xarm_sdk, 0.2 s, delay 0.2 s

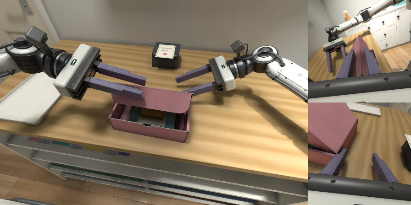R 544 -12 42, -10 88 -46, 99 11 0, 75. L 393 94 156, 2 -97 -23, -98 3 -20, 29. Base. Head 10 48. Camera 147 14 383, 66 12 -74, 17 -98 0
right.set_servo_cartesian([544.4, -12.0, 41.5, 179.6, -62.3, 96.7])
right.set_gripper_position(496)
left.set_servo_cartesian([393.1, 93.5, 156.2, -139.7, -72.4, -130.5])
left.set_gripper_position(192)
base.move(0.0, 0.0, 0.0)
head.move(10.0, 47.9)

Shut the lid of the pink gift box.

right.set_servo_cartesian([543.4, -11.1, 40.6, 179.6, -62.3, 96.7])
right.set_gripper_position(498)
left.set_servo_cartesian([373.9, 95.0, 124.2, -115.7, -59.5, -152.6])
left.set_gripper_position(190)
head.move(9.8, 47.7)
